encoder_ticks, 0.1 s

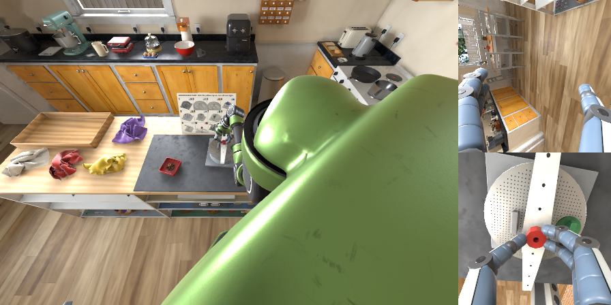R joints 47 19 84 41 -102 95, 468 -536 141, 0 0 -100, -69 -73 0, 20, tips 0 -19 145, 12 18 146, -12 19 146. L joints 30 -18 140 0 -107 0, 408 407 267, 71 41 -57, -49 -28 -82, 126, tips 0 75 145, 12 -74 147, -12 -74 147. Torso joints 768. Base. Head -54 56. Camera 75 -59 922, 33 -45 -83, -81 -59 0
2586,2261,3003,2515,883,3133,20,0,-19,145,12,18,146,-12,19,146,2387,1849,3638,2047,832,2051,126,0,75,145,12,-74,147,-12,-74,147,768,0,0,2048,1436,2683

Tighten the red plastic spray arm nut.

2576,2194,3098,2445,1083,3422,5,0,-3,138,12,5,142,-12,5,142,2387,1848,3639,2047,832,2050,126,0,75,145,12,-74,147,-12,-74,147,768,0,0,2048,1437,2683
